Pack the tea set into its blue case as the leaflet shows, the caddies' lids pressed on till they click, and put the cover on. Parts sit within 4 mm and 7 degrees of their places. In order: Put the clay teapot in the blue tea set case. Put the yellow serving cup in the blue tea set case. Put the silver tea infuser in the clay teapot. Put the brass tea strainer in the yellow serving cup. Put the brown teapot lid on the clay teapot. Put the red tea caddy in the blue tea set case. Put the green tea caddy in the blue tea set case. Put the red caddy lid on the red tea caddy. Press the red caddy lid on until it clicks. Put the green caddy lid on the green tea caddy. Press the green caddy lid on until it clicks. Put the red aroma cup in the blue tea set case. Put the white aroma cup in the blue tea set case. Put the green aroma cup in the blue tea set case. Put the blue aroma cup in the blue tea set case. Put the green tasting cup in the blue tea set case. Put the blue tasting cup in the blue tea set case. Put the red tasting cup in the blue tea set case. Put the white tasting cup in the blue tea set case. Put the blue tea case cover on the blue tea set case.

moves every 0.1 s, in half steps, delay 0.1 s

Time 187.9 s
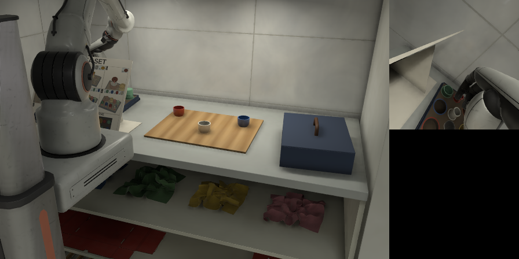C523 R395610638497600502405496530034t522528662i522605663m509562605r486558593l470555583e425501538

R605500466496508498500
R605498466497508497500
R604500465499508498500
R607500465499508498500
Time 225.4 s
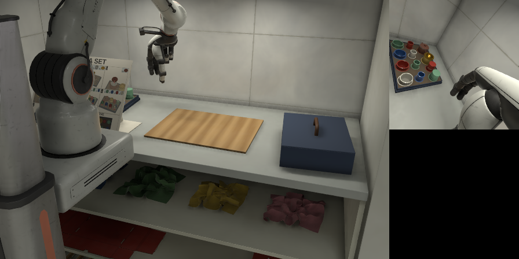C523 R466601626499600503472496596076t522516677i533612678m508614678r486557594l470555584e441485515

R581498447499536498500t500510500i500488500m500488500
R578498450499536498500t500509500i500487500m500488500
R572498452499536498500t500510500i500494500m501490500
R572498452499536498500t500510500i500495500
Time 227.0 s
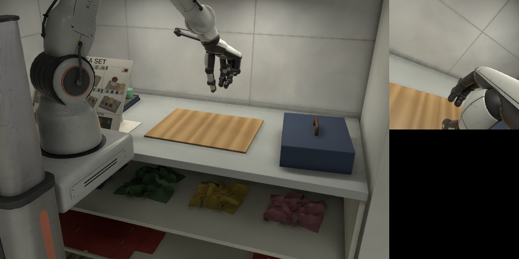C523 R524601589501600503570497571040t522536677i533597678m509597678r486557594l470556585e445478498

R556498464500530497500
R560498463499532496500
R563498460497534497500
R567496459499536498500
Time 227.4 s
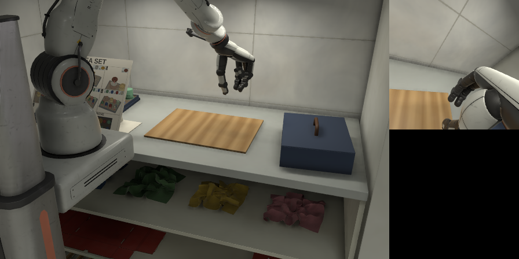C523 R535601582502600502583497555040t522536677i533597678m509597678r486557594l470556585e448479498

R570496456499538498500
R569496458499538498500
R570496456497536497500
R574496454497538497500
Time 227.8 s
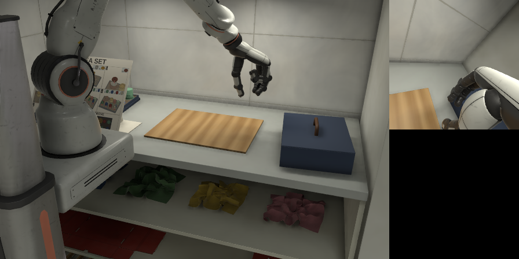C523 R552601571502600501596498526040t522536677i533597678m509597678r486557594l470556585e453481499

R575496455497538497500
R576498454497536497500
R581498450499536498500
R584498448500538497500
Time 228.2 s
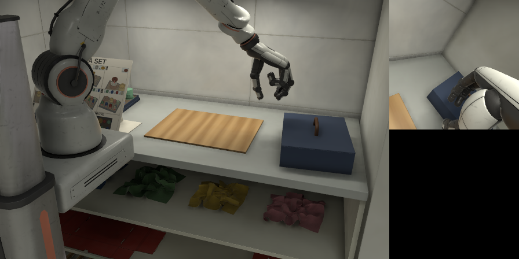C523 R567601563502600501600498503040t522536677i533597678m509597678r486557594l470556585e461486501

R587496445499538496500
R589498444497536497500
R593500443497534497500
R589504444499530498500
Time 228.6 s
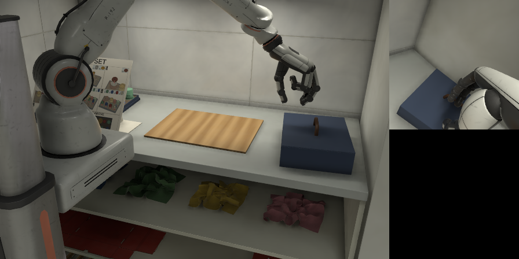C523 R589601549502600500596498473040t522536677i533597678m509597678r486557594l470556585e472494503

R574508454499524498500
R558514464499518496500
R536520478499512496500
R515522490
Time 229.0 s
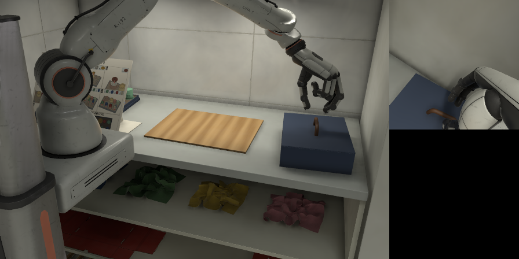C523 R600605542502600499592498462040t522536677i533597678m509597678r486557594l470556585e480503504

R503512497497502497500
hold
hold
hold
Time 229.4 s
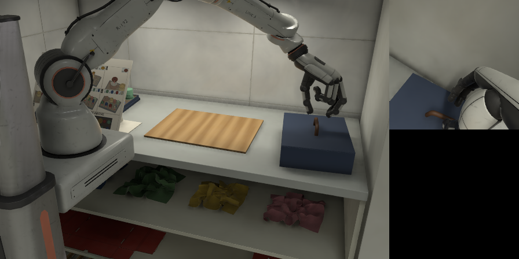C523 R600606542503600498592496461040t522536677i533597678m509597678r486557594l470556585e481505504

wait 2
R496496501
hold
R494496500
R496498498
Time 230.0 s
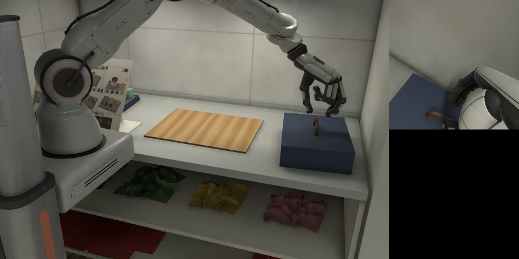C523 R600606542503600498592496461040t522536677i533597678m509597678r486557594l470556585e481504505

hold
hold
R499504498t499504500i500495500m500495500
R497512497
R497522497t499500500i500499500m500499500
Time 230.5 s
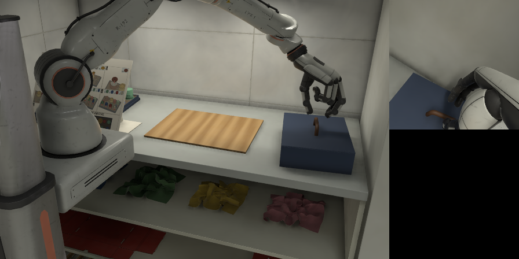C523 R600608542503600498592496461033t521539677i533593678m509593678r486557594l470556585e481505505

R499526498t500504499i500498499m500498499r500500499l500500499
R497530500t500501500i500499500m500499500r499500500l500500501
R496532498t501503500i500497500m500498500l500500499
R496530498t501507499i500496499m500496499r500501497l500500497
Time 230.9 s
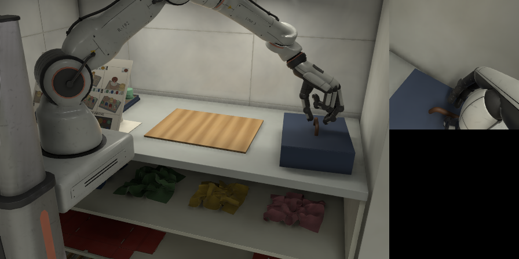C523 R600615542503600498592497461030t521541676i533592678m509592678r485557594l470556585e483508506

R497526500t500500501i501500500m500501500r501500500l501500500
R499518498i500502500m500501500r500500501
R499510498t499496501
R499504498l500500501
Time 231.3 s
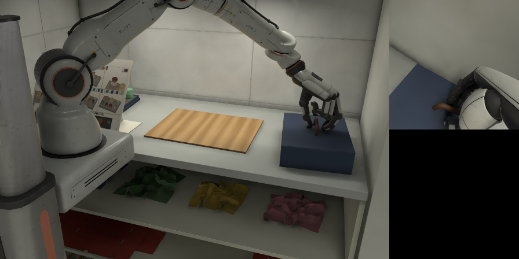C523 R600619542503600498592496461030t521541677i533592678m509592678r486557594l470555584e484509506

R497502500
hold
Rt500504499i500498500m500498500
Rt500506500i500496500m500496500
Rm500496500
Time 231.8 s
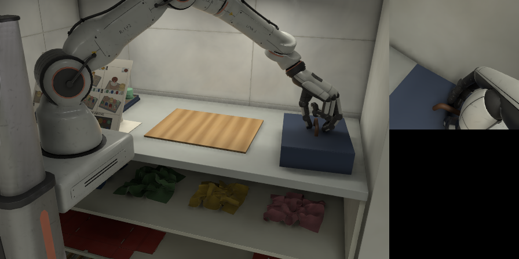C523 R600620542503600498592497461025t521544676i533590678m509590678r486557594l470555585e484510506

Rt500504500i500496500m500496500
Rt500504500i500496500m500496500
Rt500504500i500496500m500495500
Rt500504500i500496500m500495500
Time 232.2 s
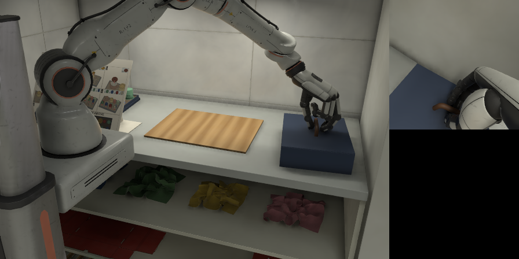C523 R600620542503600498592496461014t521549677i533585678m509584678r486557594l470555585e484510506

Rt500505500i500496500m500495500
Rt500505500i500496500m500495500
Rt500500499i500495500m500495500
Rt500499499i500495500m500495500
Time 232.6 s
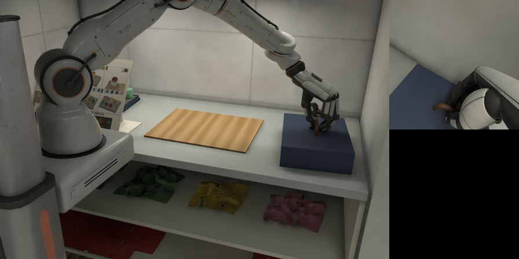C523 R600620542503600498592496461006t521553677i533581678m509579678r486557594l470555585e484510506

Rt500498500i500495500m500495500
Ri500495500m500497500
Rt500502500i500500499m500500499l500500499
Rt501509498i499497499m499497499r500500497l500500497
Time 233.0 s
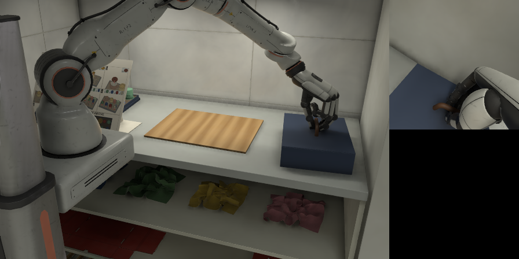C523 R600620542503600498592496461001t521551677i534574678m509573678r486557594l470555585e484510506

Rt501514496i499495498m499494498r500500496l501501496
Rt501515495i499494498m499493497r500500496l502501496
Ri499495498m500494497r500500496l501501496
Rr500500496l501501497
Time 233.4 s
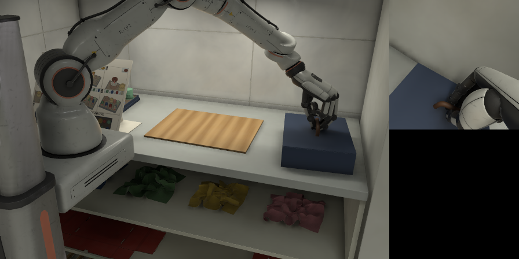C523 R600620542503600498592496461000t522557675i533573677m508571677r486557589l470556580e484510506

Rt501510497r500501496l500501497
Rr500501496l500501497
R499492498r500501496l500501497
R497480500
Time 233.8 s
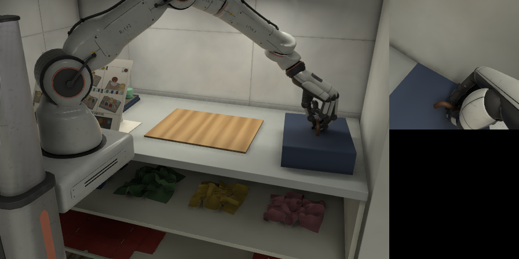C523 R600620542503600498592497461000t522558675i533573677m509571677r486558584l469558575e484510506

R497464500i499495498m499494497r500501497l500501497
R496452501
R482450507500498500500r500502498l500501498
R460460521500494500500
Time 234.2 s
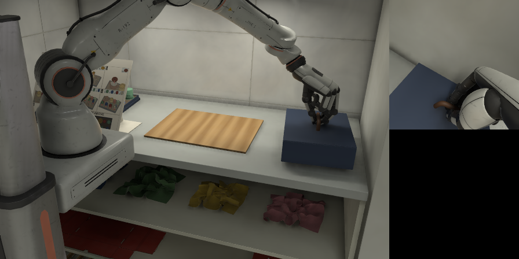C523 R600613542503600498592496461000t522558675i533572677m509571677r486559581l469559573e481505505

R437470534500492500500r499502499
R421480543498490501500
R414486546498488501500
R408488552500486500500
